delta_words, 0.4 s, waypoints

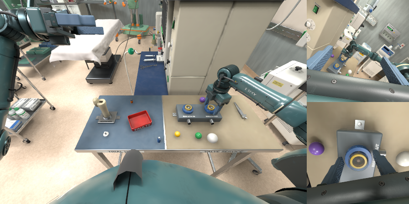R 308 474 416, 1 100 -2, 30 -2 -95, 67. L -159 88 373, 98 7 21, 22 -39 -89, 110. Base. Head -9 46. Camera 536, 0 72 69, 100 0 0

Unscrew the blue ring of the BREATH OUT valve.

R left 1 down 1 near 1 cw 52 tipright 1 L right 0 B500500500
